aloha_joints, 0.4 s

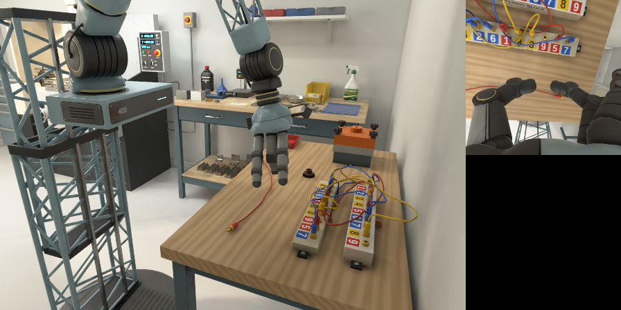R joints 21 34 26 129 105 -19 -19, 618 -12 1029, 24 -8 -97, 0 -100 8, 24, tips 0 -25 158, 30 124 157, 0 23 160, -30 124 157. Torso joints 669. Base. Camera 752 -766 1350, -31 88 -35, 94 33 0
[0.366, 0.588, 0.449, 2.255, 1.827, -0.331, -0.340, 0.16, 0.000, -0.025, 0.158, 0.030, 0.124, 0.157, 0.000, 0.023, 0.160, -0.030, 0.124, 0.157, 0.669, 0.000, 0.000, 0.000]

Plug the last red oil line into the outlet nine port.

[0.560, 0.656, 0.644, 2.214, 2.046, -0.501, -0.859, 0.16, 0.000, -0.025, 0.158, 0.030, 0.124, 0.157, 0.000, 0.023, 0.160, -0.030, 0.124, 0.157, 0.669, 0.000, 0.000, 0.001]
